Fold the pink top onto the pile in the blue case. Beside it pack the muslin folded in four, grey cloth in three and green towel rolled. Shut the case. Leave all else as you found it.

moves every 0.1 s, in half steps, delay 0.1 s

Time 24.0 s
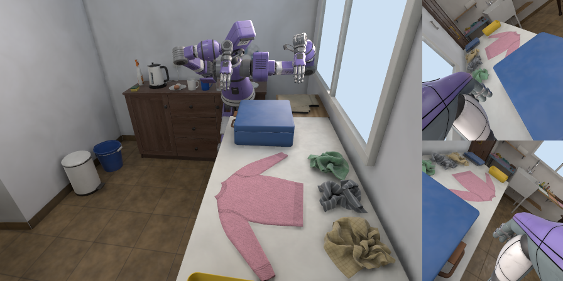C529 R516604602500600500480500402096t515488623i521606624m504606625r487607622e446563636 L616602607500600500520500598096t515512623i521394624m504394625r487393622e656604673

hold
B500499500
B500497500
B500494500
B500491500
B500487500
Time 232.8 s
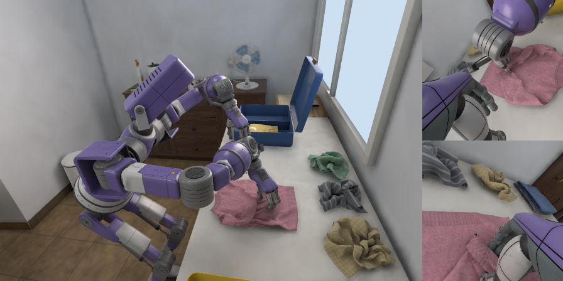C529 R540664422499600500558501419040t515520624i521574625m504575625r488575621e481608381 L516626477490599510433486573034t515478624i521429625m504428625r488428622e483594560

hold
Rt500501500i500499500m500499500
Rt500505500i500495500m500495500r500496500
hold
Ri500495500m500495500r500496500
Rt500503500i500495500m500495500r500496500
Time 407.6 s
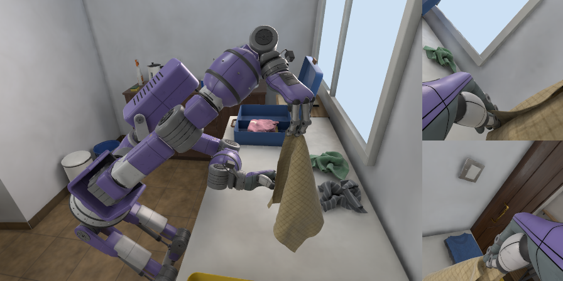C529 R546566378506599487542486410000t514546624i522549625m506554626r487547622e475563384 L548626389568521429428500431000t515457625i522447626m503453625r487453621e507640475

hold
hold
hold
hold
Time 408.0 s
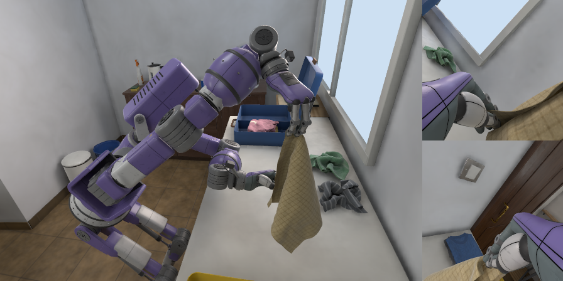C529 R546566378506599487542486410000t514546624i522549625m506554626r487547622e475563384 L548626389568521429428500431000t515457625i522447626m503453625r487453621e507640475

hold
hold
hold
hold
hold
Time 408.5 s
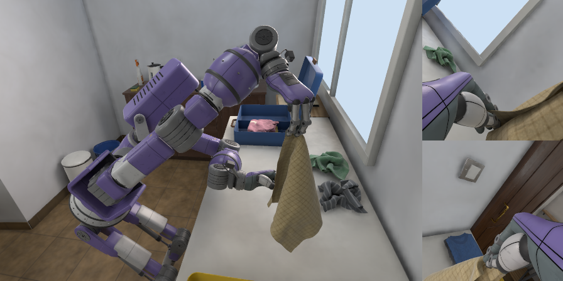C529 R546566378506599487542486410000t514546624i522549625m506554626r487547622e475563384 L548626389568521429428500431000t515457625i522447626m503453625r487453621e507640475

hold
hold
hold
hold
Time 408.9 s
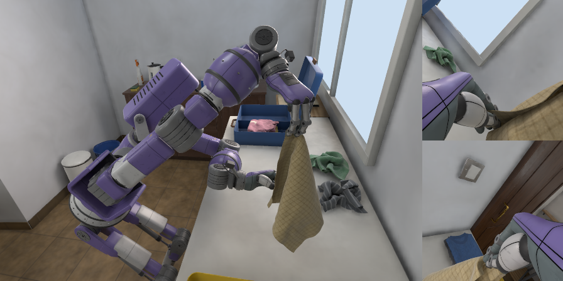C529 R546566378506599487542486410000t514546624i522549625m506554626r487547622e475563384 L548626389568521429428500431000t515457625i522447626m503453625r487453621e507640475

R501498498500494500500 L499492510506504500500
R502494494501486498500 L498486520512506502500
R502492492503480497500 L496480526516508503500
R502494492503478497500 L495476528518510503500
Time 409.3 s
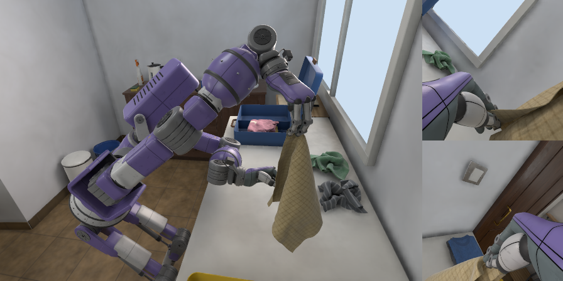C529 R547565378507599488548486413000t514546624i522549625m506554626r487547622e474563382 L548625392565525429426503433000t515457625i522447626m503453625r487453621e507638477

R502494492503478497500 L495472530520510502500
R504494493503476497500 L496472534522512503500e513464540
R505494491503472497500 L497468537524512503500
R505496491503470497500 L497466537526512504500
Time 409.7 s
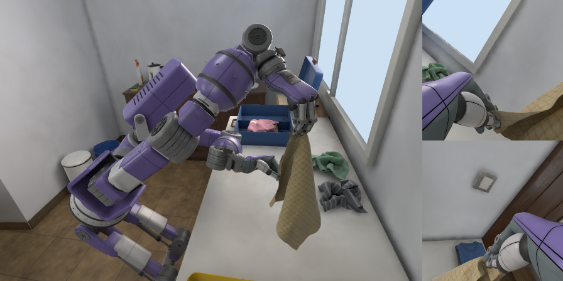C529 R548564376512599492564487424000t514546624i522549625m506554626r487547622e472564372 L547619399558539429420512441000t515456625i522447626m503453625r487453621e510631487

R503498490503468497500 L494464538529514503500
R503498490503468497500 L494462538529516503500
R505500491504466495500 L496460541530516503500
R506504494504464495500 L496460541530516505500e501448538
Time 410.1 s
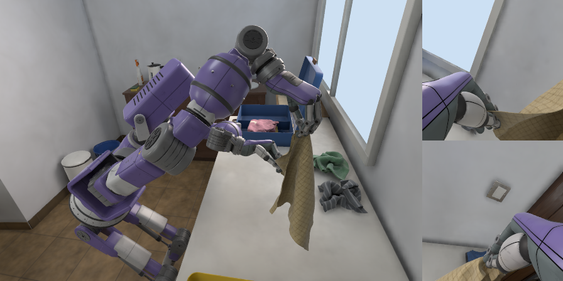C529 R549563374515599497579486441000t514546624i522549625m506554626r487547622e470567363 L545611408550555433414522454000t515456625i522447626m503453625r487453621e511623495

R506506494504464495500 L494458540532516506500e499444535
R506508495504462495500 L494458538532516504500e498446535
R506510495503462497500 L494460538534516504500
R506514495503464497500 L495460536532516504500
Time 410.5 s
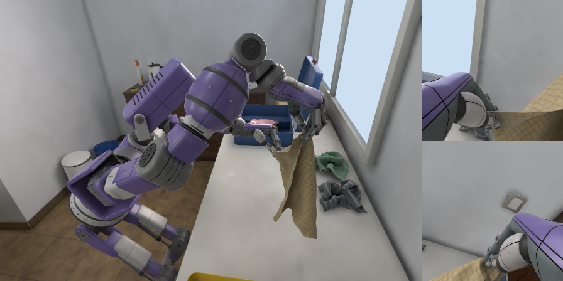C529 R550565374518598504592484464000t514546624i522549625m506554626r487547622e469572354 L544604416541571442409528470000t515456625i522447626m503453625r487453621e511612503

R505516497504464495500e492524466 L495460536532518504500
R505518497504464495500 L496462534532516504500
R504520499504462495500 L494462532532516504500
R504524501504464495500 L495464530532516506500
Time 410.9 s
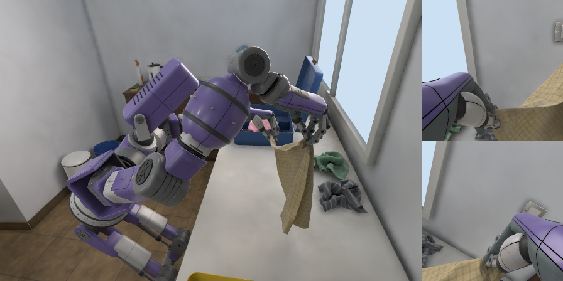C529 R551569374520597511598482489000t514546624i522549625m506555626r487547622e468577348 L542596424533584456405530488000t515456625i522447626m503452625r487453621e510603506

R504524501503464497500 L497468529530516505500
R505524504503466497500 L496470526529516503500
R505524506505468497500 L497472524529514503500e491460503
R505526506503470497500 L496472520528514505500e488454505
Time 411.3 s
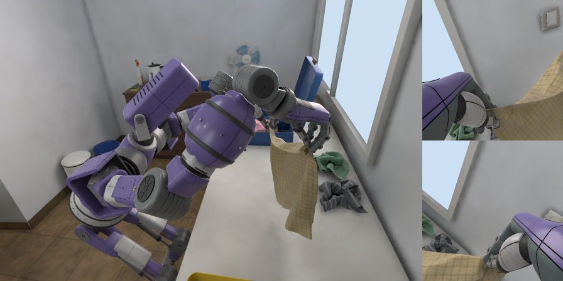C529 R552573374519597517597479510000t514546624i522549625m506555626r487547622e468582345 L541591429527591469404529503000t514455625i522447626m503452625r487453621e509597507

R503526505503472497500 L497474518526512504500e486452506
R503524505503474497500 L497474516522512503500e486458504
R502522507503476497500 L498478514520510502500
R502520507503476499500 L498480512520510502500
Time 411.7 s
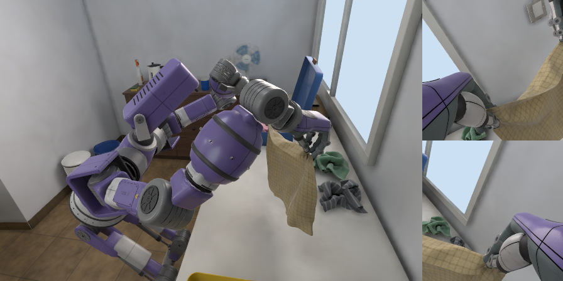C529 R552578376517596523593477528000t514546624i522549625m506555626r487547622e469587343 L540585434522596484404525516000t514455625i522447626m503452625r487453621e506588508

R502520507503478499500 L499484510518510502500
R502518507501482498500 L497484510516508503500t506461479
R501510504501490498500 L498490506
hold
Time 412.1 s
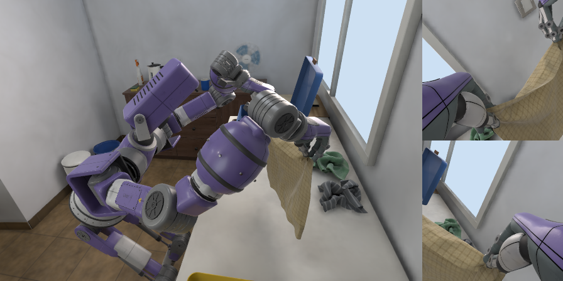C529 R553582377515595526588475541000t514546624i522549625m506555626r487547622e471591343 L540582436520598494405520525000t514455625i522447626m503452625r487453621e505583506

hold
hold
hold
hold
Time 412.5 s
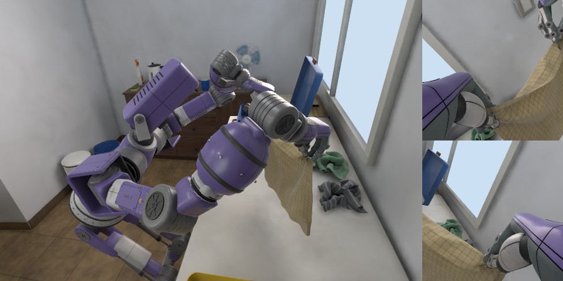C529 R553582377515595526588475541000t514546624i522549625m506555626r487547622e471591343 L540582436520598494405520524000t514455625i522447626m503452625r487453621e505583506

hold
hold
hold
hold
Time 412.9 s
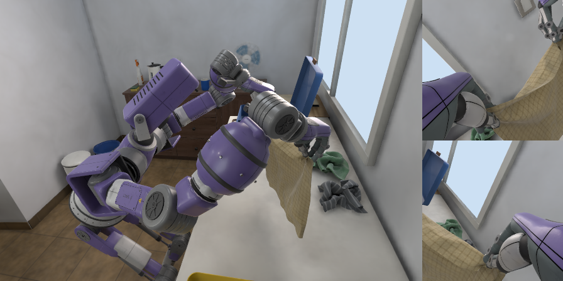C529 R553582377515595526588475541000t514546624i522549625m506555626r487547622e471591343 L540582436520598494405520524000t514455625i522447626m503452625r487453621e505583506

hold
hold
hold
hold
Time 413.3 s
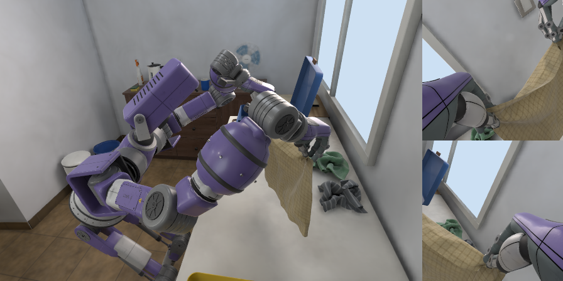C529 R553582377515595526588475541000t514546624i522549625m506555626r487547622e471591343 L540582436520598494405520524000t514455625i522447626m503452625r487453621e505583506

hold
hold
hold
hold
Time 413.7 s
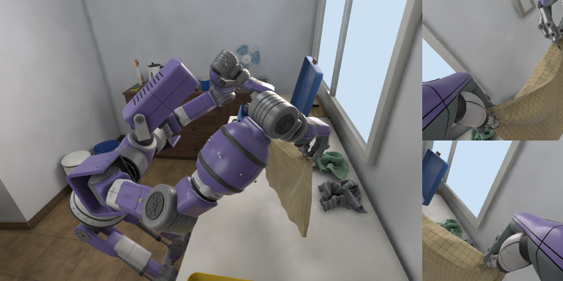C529 R553582377515595526588475541000t514546624i522549625m506555626r487547622e471591343 L540582436520598494405520524000t514455625i522447626m503452625r487453621e505583506

hold
hold
hold
hold
hold
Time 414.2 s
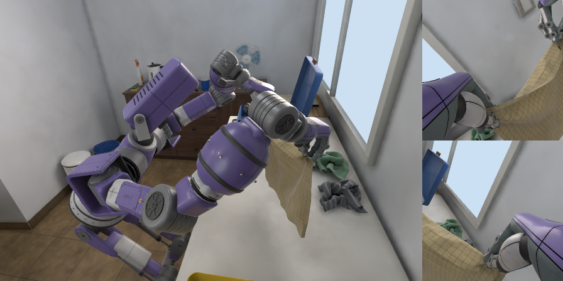C529 R553582377515595526588475541000t514546624i522549625m506555626r487547622e471591343 L540582436520598494405520524000t514455625i522447626m503452625r487453621e505583506

hold
hold
hold
hold
R514502502498502499500 L513500504
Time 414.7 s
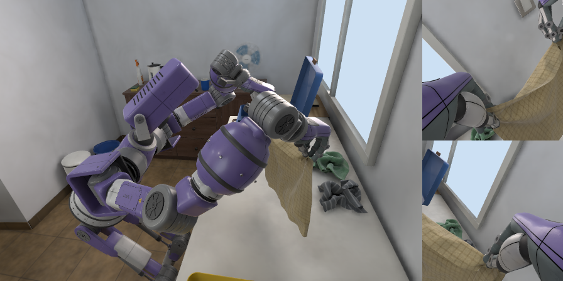C529 R553582377515595526588475541000t514546624i522549625m506555626r487547622e471591343 L540582436520598494405520524000t514455625i522447626m503452625r487453621e505583506

R528504505498504499500 L527502506
R539508508499506497500 L541508509501500498500
R546512508497508497500 L545514510
R546518508497508497500 L545518510
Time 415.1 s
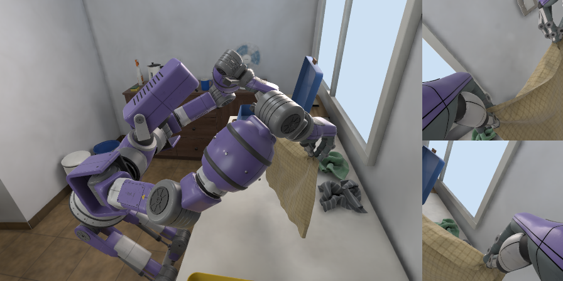C529 R558583378516595525589475539000t514546624i522549625m506555626r487547622e473590347 L545583437520598495405521525000t514455625i522447626m503452625r487453621e505585507

R543522509497508497500 L543522509
R539530508 L539528508
R534536506 L533536508
R522542505 L524542505
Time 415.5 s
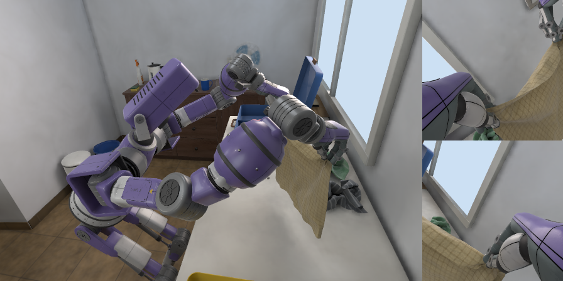C529 R567587380519596522590474535000t514546624i522549625m506555626r487547622e477591352 L554587439520598495405521525000t514455625i522447626m503452625r487453621e506588508

R510546503e497526482 L510546503e502524515
R495546496 L494546498e498518520
R481542494 L480544496e500518515
R473542494 L472540495
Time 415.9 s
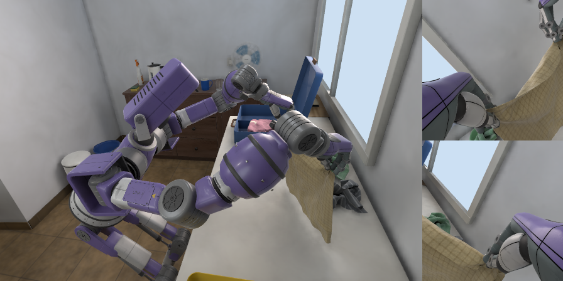C529 R569598380519596522590474535000t514546624i522549625m506555626r487547622e476598347 L556598440521598495405521524000t514455625i522447626m503452625r487453621e506595512

R468540494 L468540494
R463538493 L464538493
R463532493 L465534491
R461532490 L463532491
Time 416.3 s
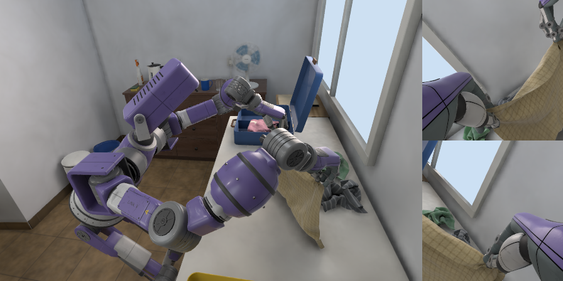C529 R562606379519596522590474535000t514546624i522549625m506555626r487547622e470605339 L549606438521598495405522524000t514455625i522447626m503452625r487453621e506599514

R463532491 L463532493
R463534491 L463534493
R463534493 L463534493
R463534493 L463536493
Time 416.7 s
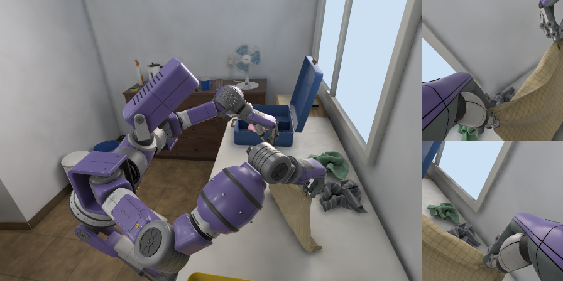C529 R554613377519596522590474535000t514546624i522549625m506555626r487547622e463611332 L541613437521598494406522524000t514455625i522447626m503452625r487453621e507602515

R463534491 L464534493
R465534491 L465534491e501504498
R464534493 L465534491
R463536493 L463534493
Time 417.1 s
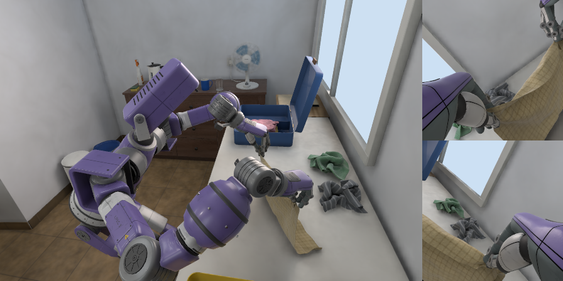C529 R546620375519596522590474535000t514546624i522549625m506555626r487547622e455615326 L534620435521598495405522524000t514455625i522447626m503452625r487453621e507604515

R463534493 L463536493
R463534491 L463534493
R463534491 L463534491e503498490
R463534493e456506480 L461534490e502488492
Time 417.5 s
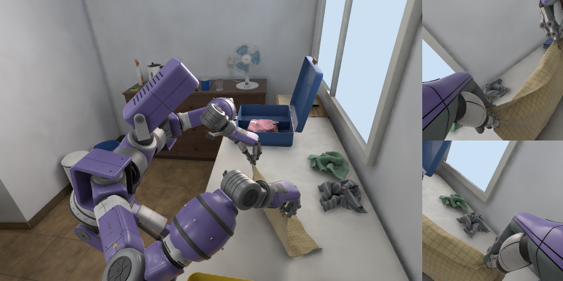C529 R539626374519596522590474535000t514546624i522549625m506555626r487547622e449618323 L527626434521598494405522524000t514455625i522447626m503452625r487453621e508606514

R464532493 L463532493e502492492
R471526493 L470528495e502496492
R476522495 L478522495e502496492
R488512498 L489510496e502496494
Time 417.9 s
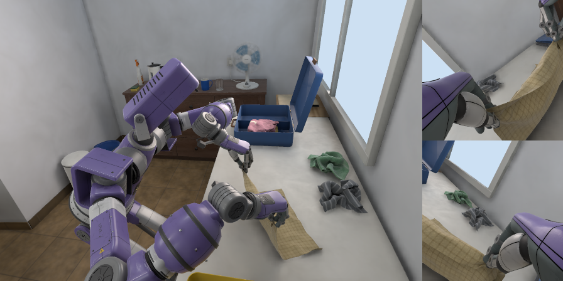C529 R532633372519596522590474535000t514546624i522549625m506555626r487547622e439620319 L519634432521598495405522524000t514455625i522447626m503452625r487453621e508604512

R496504499
hold
hold
L500500500
hold
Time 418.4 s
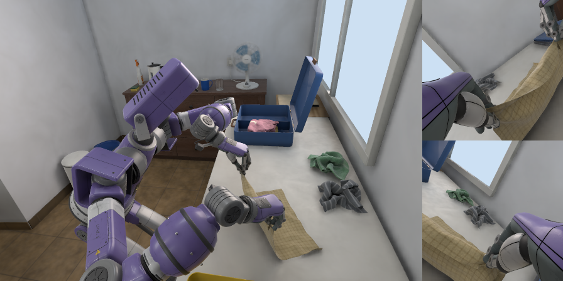C529 R531634372519596522590474535000t514546624i522549625m506555626r487547622e438620319 L518634431521598495405521525000t514455625i522447626m503452625r487453621e508604511

hold
R503500499
hold
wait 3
R510502503 L512502502501500503500
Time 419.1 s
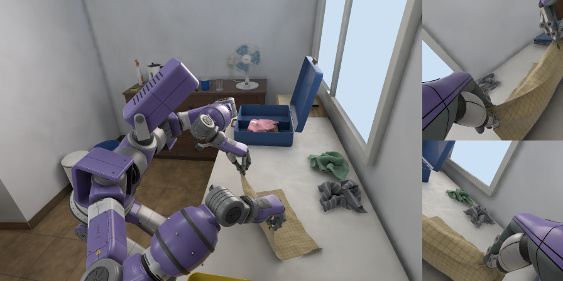C529 R531634372519596522590474535000t514546624i522549625m506555626r487547622e438620319 L518634431521598495405521525000t514455625i522447626m503452625r487453621e508604511

R520506504497500501500 L524504503503498505500
R530512505497498503500 L534508504503498505500
R536516507496498505500 L541510504500498506500
R536518505496498505500 L542512505500496506500
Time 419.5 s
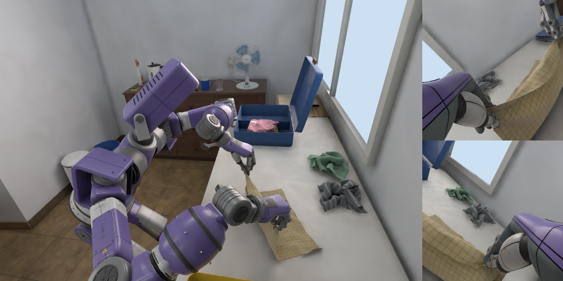C529 R536637373517596521590477536000t514546624i522549625m506555626r487547622e444621321 L524636432517599496404517524000t514455625i522447626m503452625r487453621e508606513

R536518505494498505500 L541514504500496506500
R535520502495500503500 L539520504503496505500
R532524504495500503500 L538524506503496505500
R530526503497498503500 L534526504501498504500e498506508
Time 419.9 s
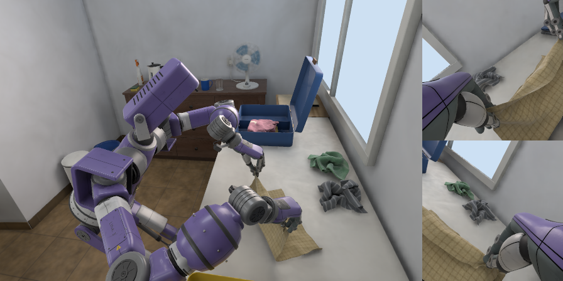C529 R543641373514597518591480538000t514546624i522549625m506555626r487547622e451622325 L532640433513599498403513521000t514455625i522447626m503452625r487453621e508608514

R530526503496498505500 L532528504501498504500e498508506
R529528503 L532528504501496504500
R529528503495500503500 L531530501500496506500
R529530503494498505500 L530530503501496504500
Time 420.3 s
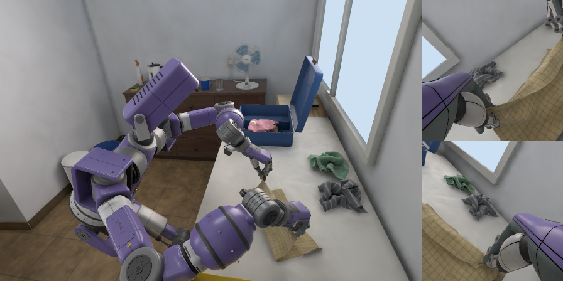C529 R549647374510598516591484539000t514546624i522549625m506555626r487547622e457624329 L539646434509600499402509519000t514455625i522447626m503452625r487453621e507611515

R529528503494498505500 L530530503501496504500
R529530503497498503500 L530532503501496504500
R529532503497498503500 L529532503500498506500
R524530503495500503500 L527534502503498505500
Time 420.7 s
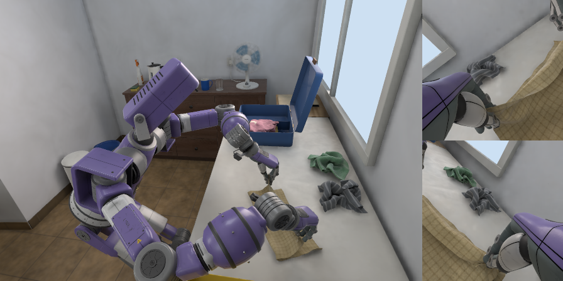C529 R555653374507599513590488541000t514546624i522549625m506555626r487547622e463625333 L545652435505600499401505517000t514455625i522447626m503452625r487453621e508614514

R522532503495500503500 L527534502503496505500
R520532502497498503500 L524536503501496504500
R518534502497498503500 L522536503501498504500
R514528502497500503500 L516530501501498504500e501508496
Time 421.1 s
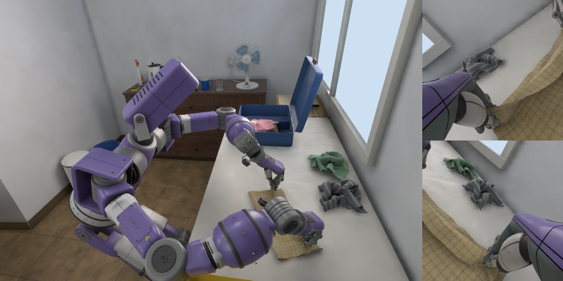C529 R559659375505599511590491542000t514546624i522549625m506555626r487547622e466626336 L549659435501600500401501515000t514455625i522447626m503452625r487453621e508617513

R510520501497500501500 L510522501e501504498
R504510499 L504512501e500502500
L502506501
hold
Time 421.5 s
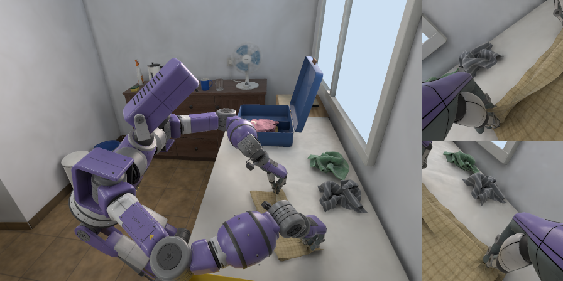C529 R561663375504600509590493542000t514546624i522549625m506555626r487547622e468628338 L551663435500600501401500514000t514454625i522447626m503452625r487453621e508618512

R500500500 L500500500
hold
R496498501499500502500 L498498499
R492498500
R490496499 L497498497498498499500
R490496499 L497498497
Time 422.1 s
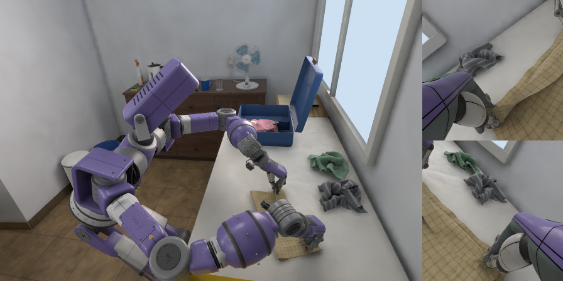C529 R559662375503600509590493542000t514546624i522549625m506555626r487547622e467628338 L551663435500600500401500513000t514454625i522447626m503452625r487453621e508618512

R494498500 L499498497
hold
R499500502
hold
R500500500500498500500
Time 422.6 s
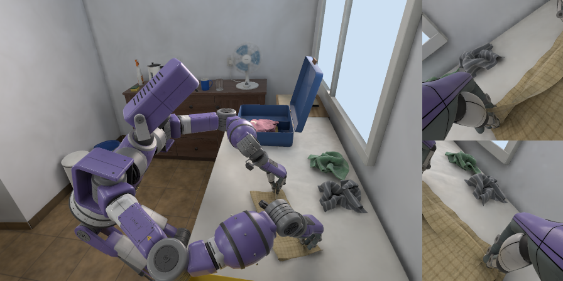C529 R559662375503600509590494542000t514546624i522549625m506555626r487547622e466628337 L551662435500600500401500513000t514454625i522447626m503452625r487453621e508618512

Rt506533482i497480490m499487493 Lt506463480i496525488m502511494
R502498501t504519491i499493497m499495496r499508501 L502500501t504478490i497513494m501501497r500493502
Rt503492499i500512501m499510499r499519501 L502498501t501508499i499493499m500488500r499483502
R504496501t503476501i501522501m501513499r499525500 L504498501t500526501i499482500m499478501r500476500
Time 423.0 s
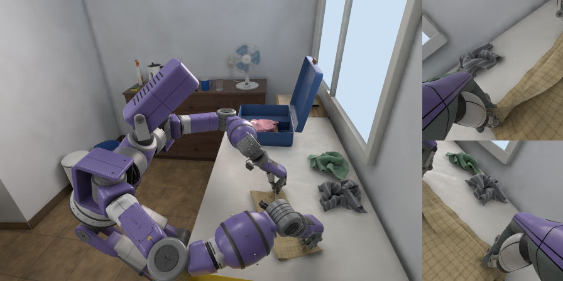C529 R559662375503600509590494543000t513547623i522552626m504558625r487556623e467628337 L551662435500600500401500513000t514453624i521445626m504447625r487445623e508618512

R506496502t503473502i500519500m500518500r501518499 L504498501t502526501i500481500m500480501r501484499
R508496502t500479501i499516500m500512500 L504498501t500521499i500485499m501485499r501491499
R506498502t499491500m500506500r501504499 L504498499t500508499i500494499m500494499r501495500
R506496502 L506498500r500496500
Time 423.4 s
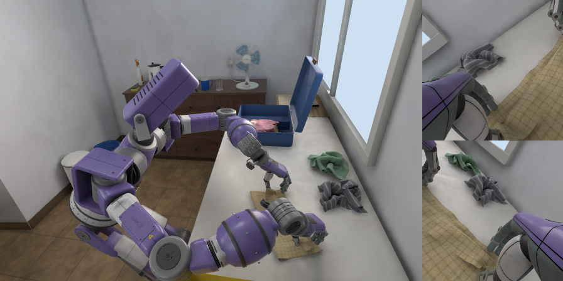C529 R560661375503600509590494543040t515520625i521574626m504574625r487574622e468627338 L552662435500600500401500513040t515481624i521426625m504426625r488427622e508618512

R505496504r500501500 L506498502
R505496504 L506496502
R506498502t500501500
R504498501 L502498501500502500500
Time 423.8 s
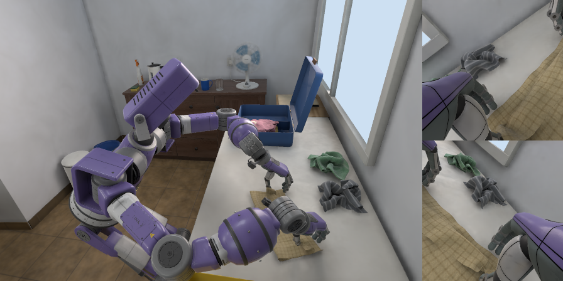C529 R561660376503600509590493543041t515519625i521575626m504575625r487575622e469627339 L553661435500600500401500513041t515481624i521425625m504425625r487425622e508618512

R502498501 L502500501
hold
hold
R502498501 L502498501
R512488502e510486507 L510488503
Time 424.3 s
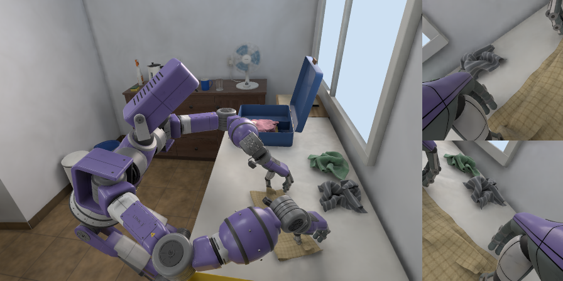C529 R561660376503600509590493543040t515519625i521575626m504575625r487575622e469627340 L553661435500600500401500514041t515481624i521425625m504425625r487425622e508618512

R524474505e520478517 L518474508
R525460506e521472519 L520460510500502500500
R519454506499502502500 L516452509502506501500
R510450501497502501500 L507450504501514503500
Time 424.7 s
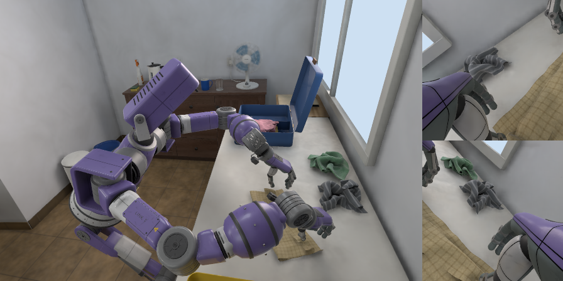C529 R566654377503600509590494543040t515519625i521575626m504575625r487575622e474621343 L557655437500600500401500515041t515481624i521425625m504425625r487425622e508614512

R501456496495502503500 L500454500501520503500
R492458493492502504500 L496456501499524502500
R486462491492504504500 L492460500499524502500
R477462487494504505500 L485462500499522502500
